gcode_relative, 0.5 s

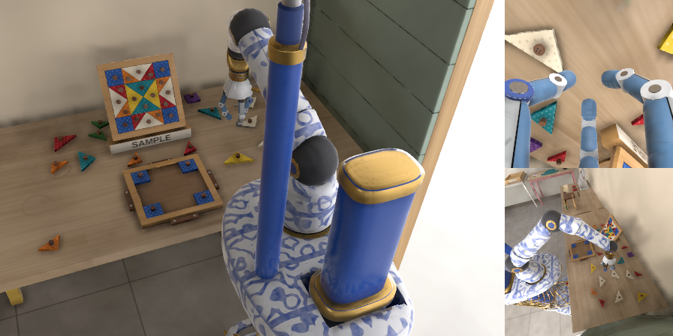R 597 -40 68, -2 2 -100, -40 92 2, 32, tips 0 -24 146, 20 12 147, -21 12 147. Base. Camera -702 492 1107, 68 -31 -67, -38 -92 4

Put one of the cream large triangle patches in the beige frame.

G91 G1 X28.2 Y-53.0 Z-15.5 A0.0 B0.0 C0.9 S31.7
